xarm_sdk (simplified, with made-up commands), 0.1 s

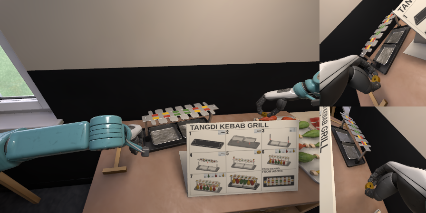R 559 -540 189, 0 -1 -100, 83 56 0, 16, tips 16 31 124, 23 63 125, 6 62 125. L 454 48 154, 0 0 -100, -97 24 0, 16, tips 16 -32 124, 24 -63 126, 6 -63 125. Base. Head -6 36. Camera 153 -9 562, 80 -8 -59, -10 -99 0
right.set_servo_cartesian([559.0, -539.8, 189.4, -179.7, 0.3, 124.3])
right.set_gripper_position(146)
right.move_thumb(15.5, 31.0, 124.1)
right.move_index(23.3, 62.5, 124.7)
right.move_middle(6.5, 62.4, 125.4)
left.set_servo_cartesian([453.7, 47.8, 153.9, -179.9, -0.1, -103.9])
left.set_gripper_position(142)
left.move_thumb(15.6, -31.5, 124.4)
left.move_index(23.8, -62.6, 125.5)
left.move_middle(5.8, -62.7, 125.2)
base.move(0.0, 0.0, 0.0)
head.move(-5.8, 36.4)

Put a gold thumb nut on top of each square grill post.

right.set_servo_cartesian([591.7, -494.9, 206.4, -179.7, 0.2, 123.8])
right.set_gripper_position(16)
right.move_thumb(16.5, 43.1, 120.4)
right.move_index(22.3, 56.8, 122.9)
right.move_middle(6.2, 55.8, 122.7)
left.set_servo_cartesian([479.3, 42.3, 172.9, -180.0, 0.4, -94.4])
left.set_gripper_position(11)
left.move_thumb(17.2, -45.5, 120.4)
left.move_index(22.4, -54.5, 122.9)
left.move_middle(5.7, -57.2, 123.2)
